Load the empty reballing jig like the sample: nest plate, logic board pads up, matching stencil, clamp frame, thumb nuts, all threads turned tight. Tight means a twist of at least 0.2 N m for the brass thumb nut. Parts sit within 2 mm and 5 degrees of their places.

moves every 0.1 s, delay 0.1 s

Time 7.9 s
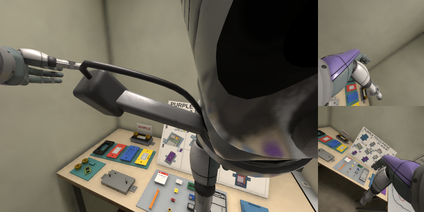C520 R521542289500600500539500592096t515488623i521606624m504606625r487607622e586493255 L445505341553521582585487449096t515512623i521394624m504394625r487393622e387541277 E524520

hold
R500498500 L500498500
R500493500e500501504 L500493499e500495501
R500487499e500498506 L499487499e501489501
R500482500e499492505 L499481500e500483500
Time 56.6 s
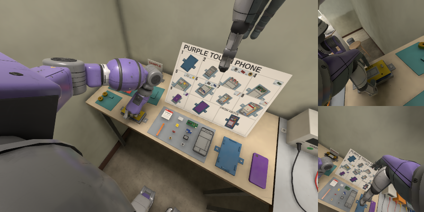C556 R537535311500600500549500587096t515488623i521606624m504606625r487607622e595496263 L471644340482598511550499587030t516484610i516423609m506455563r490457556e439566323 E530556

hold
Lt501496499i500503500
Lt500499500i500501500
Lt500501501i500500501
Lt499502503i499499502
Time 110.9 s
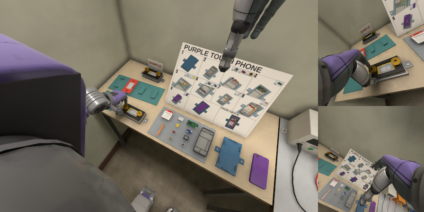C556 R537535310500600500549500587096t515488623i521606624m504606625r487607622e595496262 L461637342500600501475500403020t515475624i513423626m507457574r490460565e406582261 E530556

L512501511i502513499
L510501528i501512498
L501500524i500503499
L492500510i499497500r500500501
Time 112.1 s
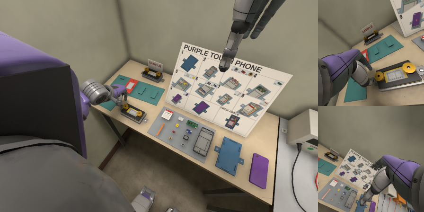C556 R537535310500600500549500587096t515488623i521606624m504606625r487607622e595496263 L459637351500600500475500403012t510471623i515432625m507457575r490460566e406581269 E530556

L499500497t504505501
L495500482
L494500468t502502501
L500500476
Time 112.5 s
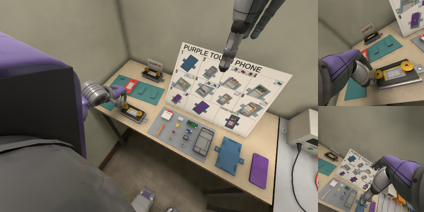C556 R537535310500600500549500587096t515488623i521606624m504606625r487607622e595496262 L457637346500600500474500403016t515475624i515431625m507457575r490460566e404580262 E530556

L509500491
L514501497
L517500495
L516500492i502509500e505505501
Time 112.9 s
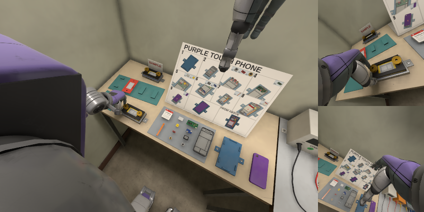C556 R537535310500600500549500587096t515488623i521606624m504606625r487607622e595496262 L460637342500600501475501403021t515476625i513424626m507457575r490460566e406582261 E530556

L514501495i503513499e505505503
L512501512i503515499e507506515
L509501528i502513498
L501500525i500502500
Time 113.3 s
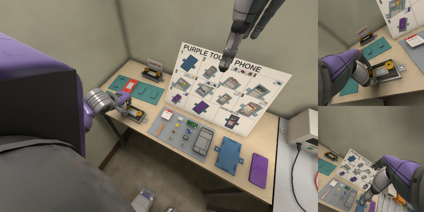C556 R537535310500600500549500587096t515488623i521606624m504606625r487607622e595496263 L466637345500600500475500403016t515476625i516434625m507457575r490460566e410585268 E530556

L492500509i499496500
L487499504t497496499
L485500504501500500500i499496500
L484500507t490493498
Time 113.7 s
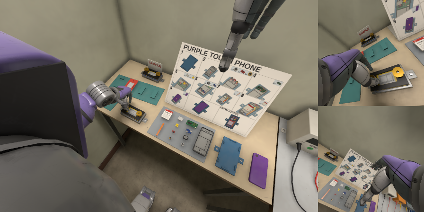C556 R537535310500600500549500587096t515488623i521606624m504606625r487607622e595496263 L464637349501600499475500403022t523481625i516432625m507457575r490460566e407583269 E530556

L484500507t489490498
L486500490t490486497
L490500472t497489498
L499500476t502499500
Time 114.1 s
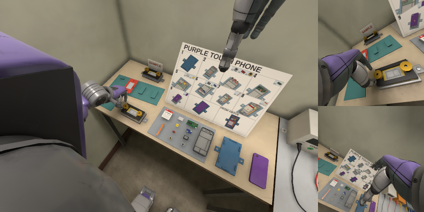C556 R537535310500600500549500587096t515488623i521606624m504606625r487607622e595496262 L458637346500600500475500403014t511473623i515431625m507457575r490460566e404580262 E530556

L509500490t504503501
L514501497
L516501496t502503501i501506500
L516501492i502510500
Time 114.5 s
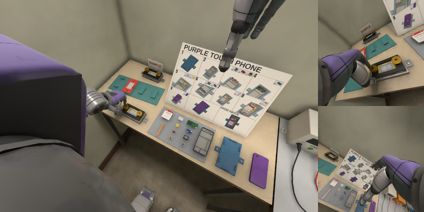C556 R537535310500600500549500587096t515488623i521606624m504606625r487607622e595496263 L460637342500600501475501403019t514474624i513423626m507457575r490460566e406582261 E530556

L514500494i503513499
L512501511i503515498
L509501529i501512498
L501500525i499502499
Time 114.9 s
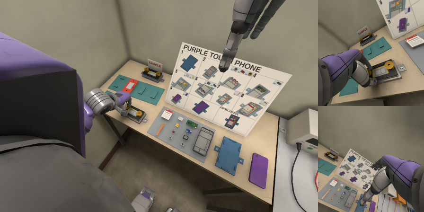C556 R537535310500600500549500587096t515488623i521606624m504606625r487607622e595496263 L466637343500600500475500403016t515476624i516433625m507457575r490460566e409585263 E530556

L492500509i499496500
L487499503i499495501
L485500504t494494499
L484500507t491493499
